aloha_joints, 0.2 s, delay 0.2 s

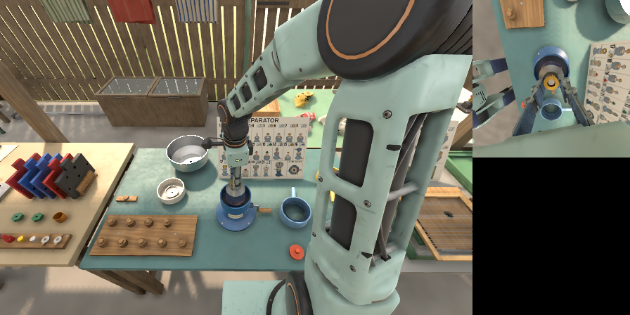R joints 1 19 24 120 -11 43 -72, 406 138 222, 0 0 -100, 98 21 0, 34. Torso joints 422. Base. Camera 0 135 766, 69 0 -73, 0 -100 0
[0.020, 0.330, 0.426, 2.098, -0.197, 0.755, -1.248, 0.24, 0.422, 0.000, 0.000, 0.000]

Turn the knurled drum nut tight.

[-0.128, 0.312, 0.257, 2.105, -0.117, 0.739, -0.486, 0.17, 0.422, 0.000, 0.000, 0.000]
